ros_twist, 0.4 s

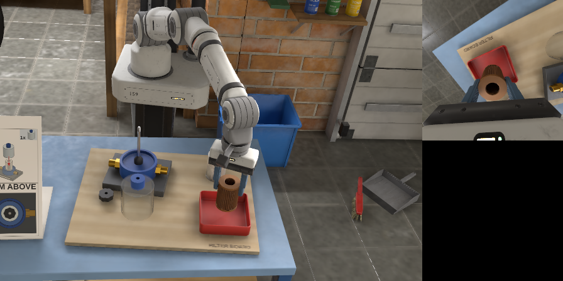R 735 291 127, 0 0 -100, -26 -96 0, 54. Base. Camera 1702 205 972, -81 2 -59, -4 99 10

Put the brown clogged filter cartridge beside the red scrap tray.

twist: {linear: {x: -0.002, y: 0.001, z: -0.109}, angular: {x: 0.00, y: 0.00, z: 0.00}}
gripper: {position: 0.044}
cmd_vel: {linear: {x: 0.000, y: 0.000}, angular: {z: 0.000}}
